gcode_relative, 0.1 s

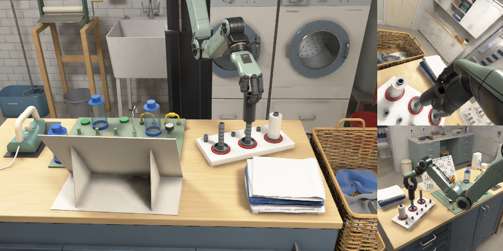R 673 187 1099, 4 0 -100, 96 26 4, 39, tips 19 26 148, 31 84 150, 8 84 150, -13 51 68. Camera 1926 -94 1725, -86 3 -51, 5 100 -2

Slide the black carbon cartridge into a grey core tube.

G91 G1 X0.1 Y0.0 Z-9.2 A0.0 B0.0 C0.0 S23.9
